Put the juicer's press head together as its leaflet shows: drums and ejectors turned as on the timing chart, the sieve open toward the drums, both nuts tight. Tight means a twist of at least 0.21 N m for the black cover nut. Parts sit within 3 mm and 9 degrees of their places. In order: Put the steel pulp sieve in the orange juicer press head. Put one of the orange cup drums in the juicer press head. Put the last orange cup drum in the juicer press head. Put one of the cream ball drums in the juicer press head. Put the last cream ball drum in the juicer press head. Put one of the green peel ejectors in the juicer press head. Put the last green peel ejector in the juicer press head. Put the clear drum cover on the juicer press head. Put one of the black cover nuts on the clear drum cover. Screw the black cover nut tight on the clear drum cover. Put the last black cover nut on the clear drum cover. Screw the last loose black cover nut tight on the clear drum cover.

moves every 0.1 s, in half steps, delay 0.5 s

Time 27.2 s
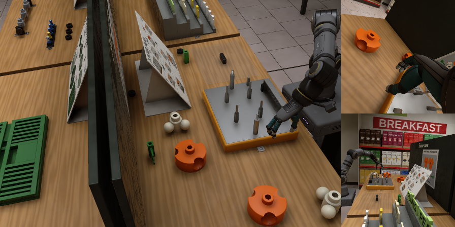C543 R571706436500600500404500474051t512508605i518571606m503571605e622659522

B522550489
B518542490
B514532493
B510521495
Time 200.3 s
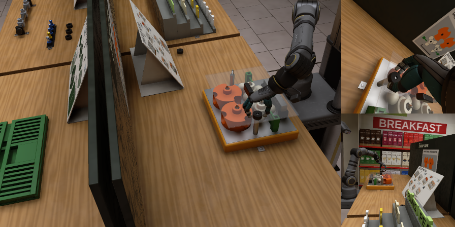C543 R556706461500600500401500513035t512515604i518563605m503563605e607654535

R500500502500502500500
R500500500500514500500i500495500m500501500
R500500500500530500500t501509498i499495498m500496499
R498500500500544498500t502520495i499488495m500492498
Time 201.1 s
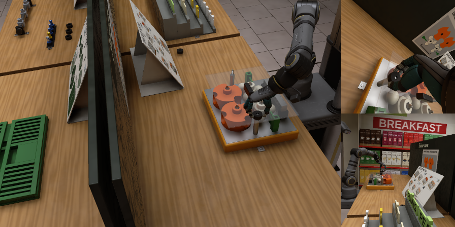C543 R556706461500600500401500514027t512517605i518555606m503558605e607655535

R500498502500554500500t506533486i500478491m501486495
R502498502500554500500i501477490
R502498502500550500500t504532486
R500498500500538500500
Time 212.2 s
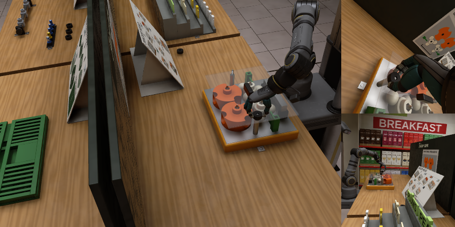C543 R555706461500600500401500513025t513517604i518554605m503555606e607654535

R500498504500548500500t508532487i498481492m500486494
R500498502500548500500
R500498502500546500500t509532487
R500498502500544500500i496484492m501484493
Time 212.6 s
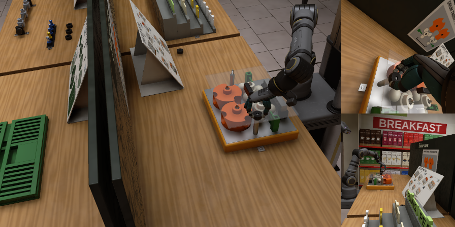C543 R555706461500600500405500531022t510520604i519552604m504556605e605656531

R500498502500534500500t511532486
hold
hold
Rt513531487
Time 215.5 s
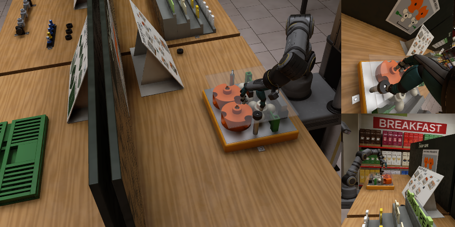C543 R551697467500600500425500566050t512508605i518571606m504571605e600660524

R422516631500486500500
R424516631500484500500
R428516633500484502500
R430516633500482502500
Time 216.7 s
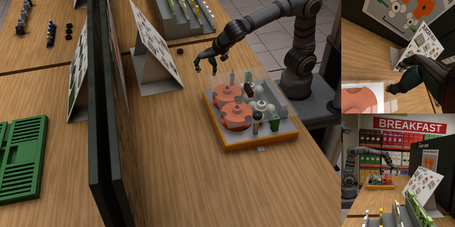C543 R516702525501600500411501545050t512508605i518571606m504571605e611652549

R460514645502472502500
R462516648502470502500
R466516648502468502500
R466516648500468502500
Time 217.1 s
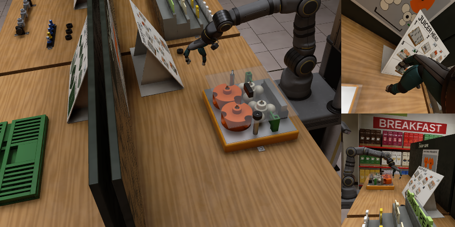C543 R507705546501600499406501533050t512508605i518571606m504571605e610652551

R468516648500466502500
R468516646500466502500
R470518646500466502500
R470524644500466502500
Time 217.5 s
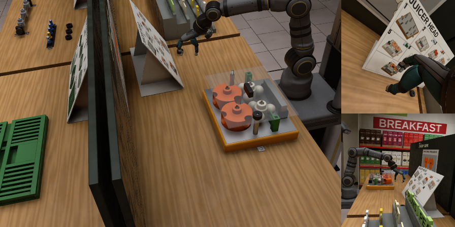C543 R501707568501600499402501519050t512508605i518571606m504571605e603653553

R472534640500468502500
R476560612500474502500
R485584582500482502500
R491588546
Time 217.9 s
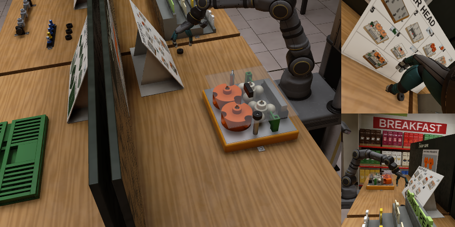C543 R496710591501600499400501502050t512508605i518571606m504571605e591657559

R496574522
R498548508
hold
R500510500
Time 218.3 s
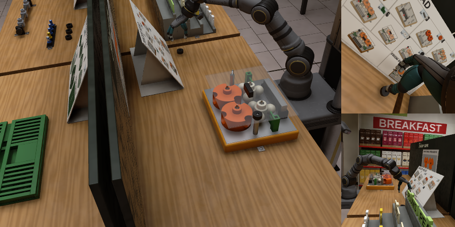C543 R491715613501600499401501485050t512508605i518571606m504571605e579669573

hold
hold
hold
hold
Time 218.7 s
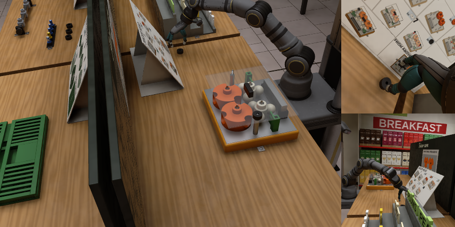C543 R490727618500600499402500480050t512508605i518571606m504571605e576674578

hold
R500498498
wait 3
R508516502t500502500i500499500m500497500
R512532504t500503500m500499500
R514546504t501515498i500492499m500495499
R508548502t500502500i500497500m500498500
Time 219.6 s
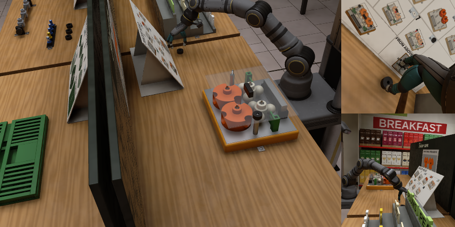C543 R490728618500600499402500480050t512508605i518571606m504571605e576674578

R504538502t501510498i500492499m500495499
Rt500495500i500501500m500500501
Ri500502500m500501500
hold
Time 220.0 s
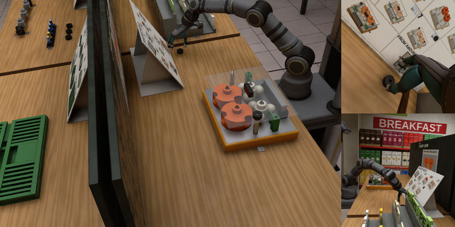C543 R491731618500600499402500480047t512510605i518570606m504569605e576674578

Rm500501500
hold
Rt500503500i500497500m500498500
Rt500505500i500495500m500495500
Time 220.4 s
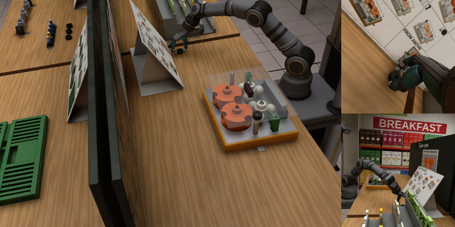C543 R492736619500600500402500480036t513516604i518564605m504566605e576674579

Ri500495500
Rt500504500i500495500m500495500
Rt500504500i500495500m500495500
Ri500495500m500495500
Rt500503500i500495500m500495500
Rt500499500i500495500m500495500
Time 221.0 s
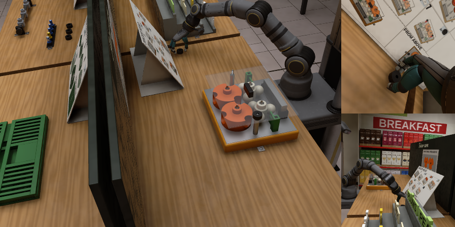C543 R492736619500600499402500480038t513514604i518565605m504565605e576674579

Rt500501500i500498500m500499500
Rt500507499i500496499m500499499
R500498500t501514497i500494498m500499499
R500494500t501515497i500493498m500497499
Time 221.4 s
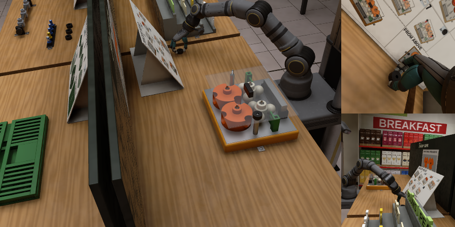C543 R492736619500600499402500480028t513518604i518559605m504559605e576674579

R500488498t501515497i499491498m500495499
R498474490500498500500t501513497i499491497
R498462476500494500500i499490497m500494498
R513452448500490500500
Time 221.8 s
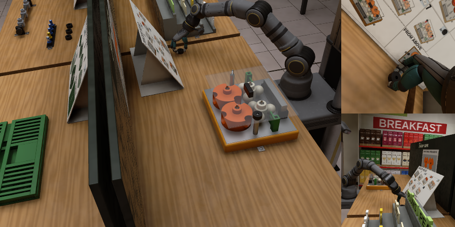C543 R492736619500600499402500480026t513518604i518556606m504557605e576674579

R531448420500484500500
R551446397500480500500
R564448383500476500500
R570452377500476500500
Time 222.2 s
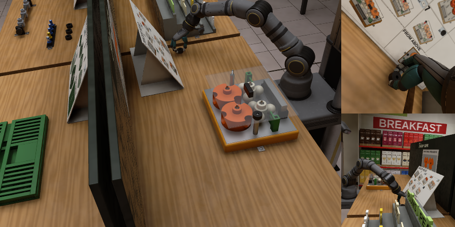C543 R492735619500600499402500480024t513520604i518556606m503557605e576674578

R572454373500474498500
R574454373498470498500
R574454373498468498500
R574454373498464498500
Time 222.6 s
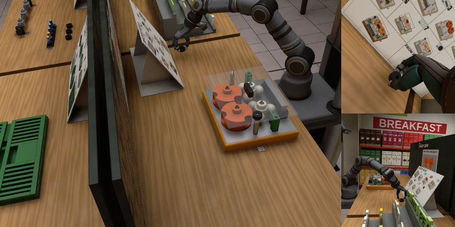C543 R495727609500600500404500473024t513520604i517556605m503557605e581666573

R574454373500460498500
R574454375500456498500
R574454375500454498500
R574454375498450498500
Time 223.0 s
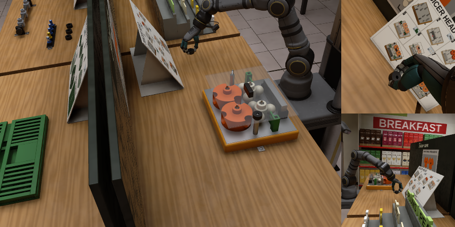C543 R506720590499600500408499461024t513520604i517556605m503557605e595657563

R572454373498448498500
R572454375498444498500
R572454375500442500500
R572456379500442500500
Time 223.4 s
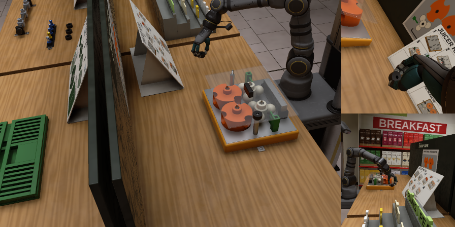C543 R518713570500600500418500443024t513520604i517556605m503557605e608652556

R568462385500446498500
R553478407498456498500
R539494433498468498500
R523502460
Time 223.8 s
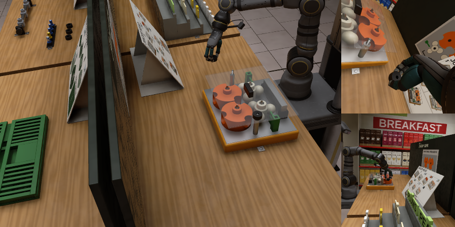C543 R529706550500600500436500424024t513520604i517556605m503557605e618651552

R510504480
hold
R500500498500498500500
hold
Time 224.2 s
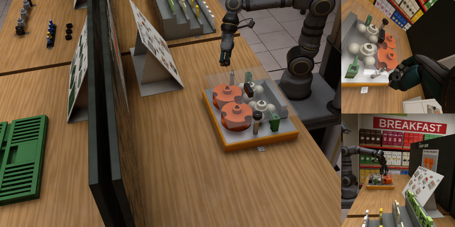C543 R540700533500600500460500408024t513520604i517556605m503557605e625652550

hold
R504502502
R510504504
R510504504
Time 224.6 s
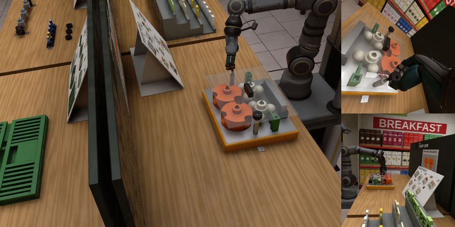C543 R543700528500600500467500405024t513520604i517556605m503557605e626652550

hold
hold
hold
hold
hold
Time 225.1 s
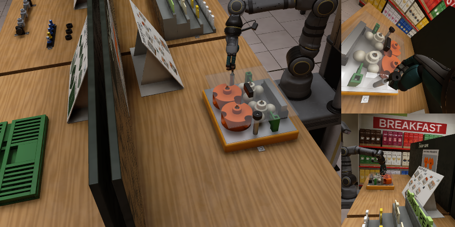C543 R543701528500600500468500405024t513520604i517556605m503557605e627652550

R500500500502500500500
hold
hold
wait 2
R498504500
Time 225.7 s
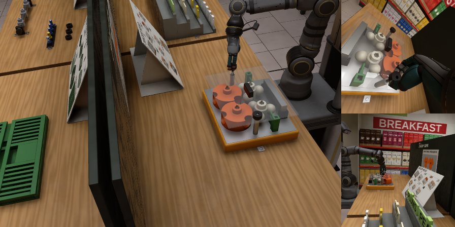C543 R544701528500600500468500405024t513520604i517556605m503557605e627652550

R498510500
R498514500
R498514500
R500514502
R498500500
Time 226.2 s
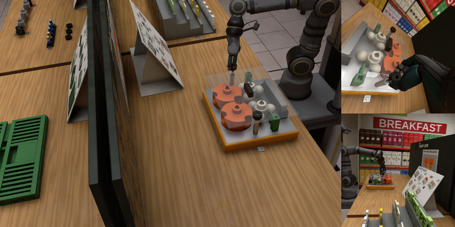C543 R544701528500600501468501405024t513520604i517556605m503557605e628652550

hold
R498492500
hold
hold
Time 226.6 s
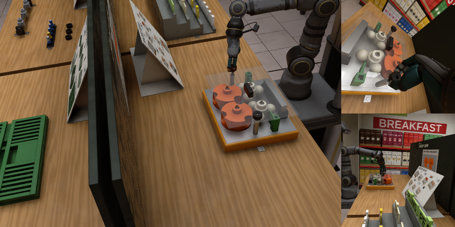C543 R544703528500600501468501405024t513520604i517555605m503557605e628652550

hold
hold
R498494500
R498490500
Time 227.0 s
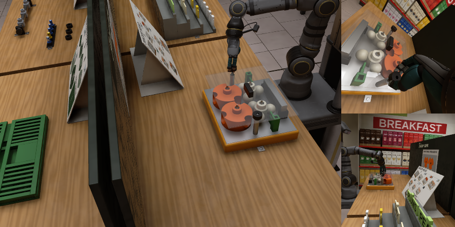C543 R544703528500600501468501405024t513520604i517555605m503557605e628652550

hold
R500494502
hold
hold
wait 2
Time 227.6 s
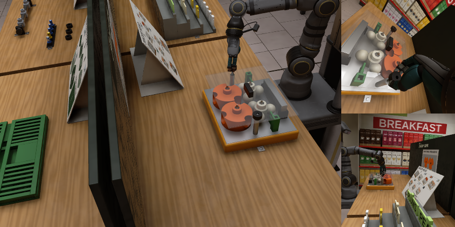C543 R544702528500600501468501405024t513520604i517555605m503557605e628652550

hold
hold
R498500502
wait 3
R498498502
hold
R498504502t502514497i500492498
R500510500
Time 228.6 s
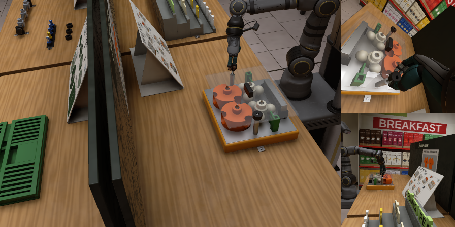C543 R545701528500600501468501405024t513520604i517555605m503557605e628652550

R500514500
R500514500
R498516500
R498516500
R498514500
hold
R500504502
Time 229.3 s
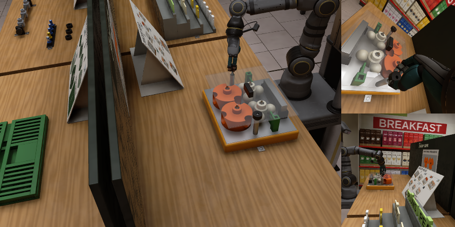C543 R545702528500600501468501405024t513520604i518556605m503557605e628652550

Rt500513497i499493498m500496499
Rt500510497i499495498m500497499
Rt500510498
Ri500494499m501497499
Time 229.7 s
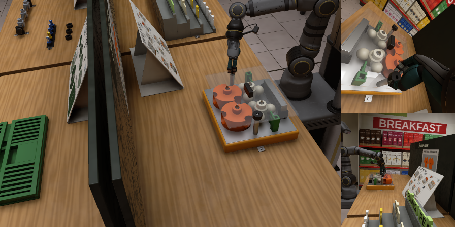C543 R544705528500600501468501405024t513520604i518556605m503557605e628652550

R498500500
Re500500512
Re500500522
Re500500530
Re500500534
Re500500534
Re500502534
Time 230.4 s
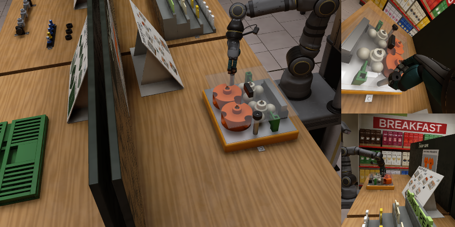C543 R545705528500600501468501405024t513520604i518556606m504557605e628652550

R498500500500506500500e504504534
R498502500500528500500e522508530
R496502500500556500500
R496502500500592500500
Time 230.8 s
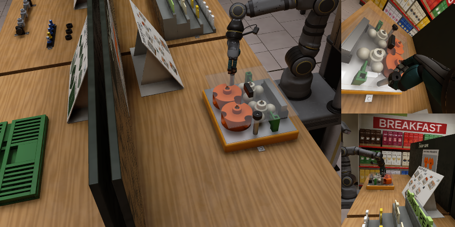C543 R545705528500600501468501405024t513520604i518556606m504557605e628652554

R496502500500620500500
R496502502500638502500t502512497i499493498m500496499
R496502502500646502500t502513497i499492498m500495499
R496502504500648502500t503514496i499491497m500494498
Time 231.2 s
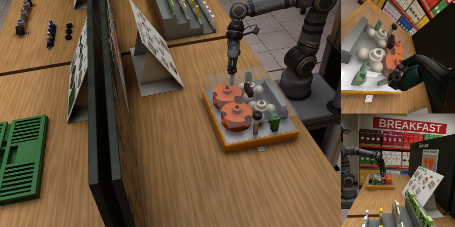C543 R544705528500600501464501407024t513520604i518556606m504557605e629653559

R496504504500650502500t502513497
R498504504500650502500e501512402
R500504504502652502500e469498428
R500504504502652502500e437484449
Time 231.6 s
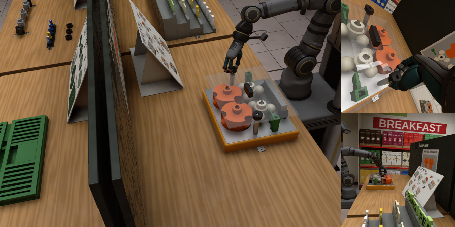C543 R544705528501600501420502439024t512520604i518556606m504558605e640656558

R500502502502652502500
R500502502502652502500
R500504500502648500500
R500502500502630500500
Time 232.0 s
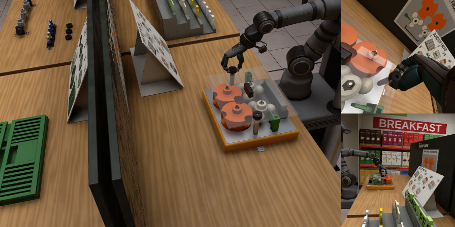C543 R544705528501600499401501514024t513521604i518557605m504558605e646659542

R502498500500610500500e394492499
R502498500498596502500e431514455
R502500498498590500500
R502502498498590498500
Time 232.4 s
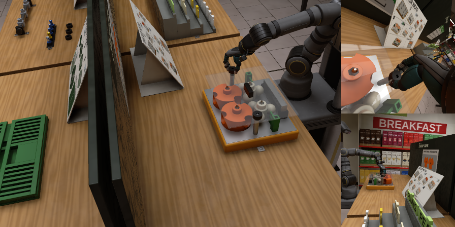C543 R543706528500600499441501581024t513522604i518557605m504558605e635656534

R500502498498570496500
R500502496498544496500
hold
hold
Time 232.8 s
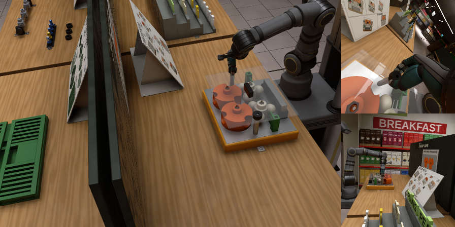C543 R543705528499600500502500600024t513522604i518557605m504558605e618654533

hold
hold
R500500500500500500500
hold
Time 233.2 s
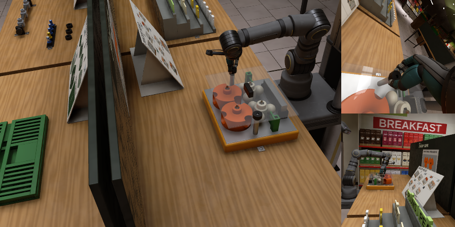C543 R543706529499600501541500591024t514522604i518557605m504558605e611659521

hold
hold
hold
R498500500500500500500
hold
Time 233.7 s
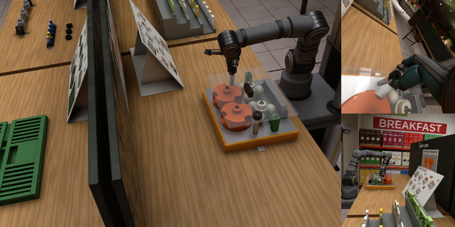C543 R543706529499600501544499590024t514522604i518557605m504558605e611660521

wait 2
R500500498498496498500t500507499i500493499m500496499
R502502496496492498500t500501500i500499500m500499500
R502502494496484498500t500499500i500501500m500501500
R502502496498474498500t500499500i500501500m500501500
R502500498498452500500t500498500i500501500m500502500
R502500498500428500500t500497500i500501500m500502500
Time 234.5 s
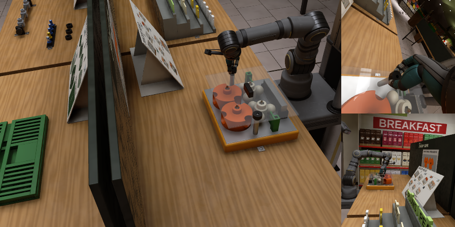C543 R543706529499600502544499590024t513522604i517557605m504558605e611660520

R500502500500408500500t499494500i499505499m500506500e561472569
R498504500500396500500i499505499m500504500e579484549
R498504500500386498500i500504499
R500500502500376498500i500501500
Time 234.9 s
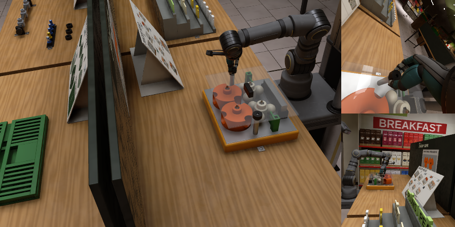C543 R543706528500600500536500593028t514520604i518560606m504560606e612659522

R502498502500366500500
R502496504500360502500
R502496504500356502500
R500496504500356502500
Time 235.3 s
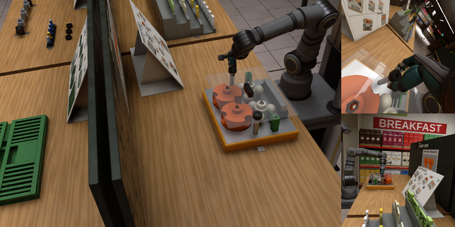C543 R543706528500600500489500599038t513515604i517565605m504565606e620655531

R498498504500356502500
R498498504500356502500
R498500504500356502500
R496500504500356502500e461490599
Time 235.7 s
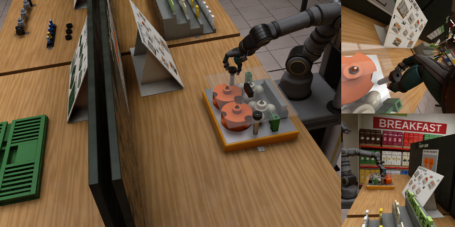C543 R544706528501600500426501568039t513514604i517565605m504565606e637657535

R494502504500356502500
R494502504500356502500
R494502504498354502500
R494500504498354502500
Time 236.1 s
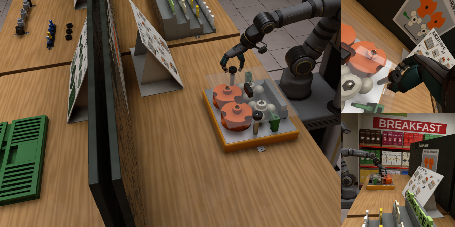C543 R544706528501600500400501497039t513514604i517565605m504565606e646658550

R494500504498354502500
R494498502498356502500
R494498500498356502500
R496498500498356502500
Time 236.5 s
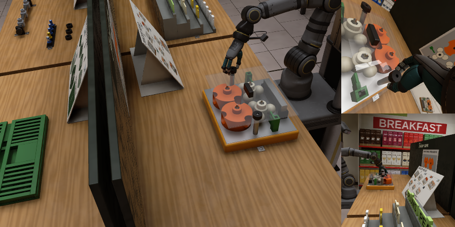C543 R544706529501600500430501428039t513514604i517565605m504565606e638656564

R496500498498362500500
R498500500500378498500
R498502500500406498500
R498500500500442498500
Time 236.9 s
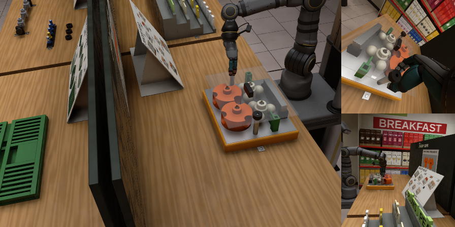C543 R544706529500600501501501400039t513514604i517565605m504565606e620652562

hold
hold
hold
hold
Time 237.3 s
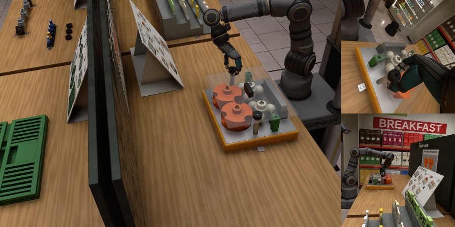C543 R543706529499600500566501425039t513514604i517565605m504565606e603653546

hold
R500500502500504500500t500505500i500495500m500494500
R500500502500508500500
R500500502500518500500t500505500i500495500m500494500
